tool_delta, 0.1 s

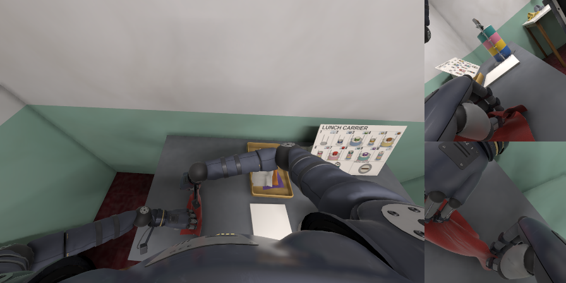R -84 690 216, 32 94 12, -95 32 3, 0, tips 14 39 125, 20 53 126, 4 50 126, -12 47 122, -27 49 110. L -85 737 63, 49 87 -1, -87 49 3, 0, tips 16 -40 123, 22 -55 125, 4 -49 126, -13 -47 122, -27 -49 109. Base. Head -9 54. Camera 785, 0 81 58, 100 0 0

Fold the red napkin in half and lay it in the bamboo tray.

R501502501498500500500t503520493i500488496m500494497r500500500l500500500 L500502500496501501500t501487495i499508497m500505497r500499500l500500500 B500500500 E500499
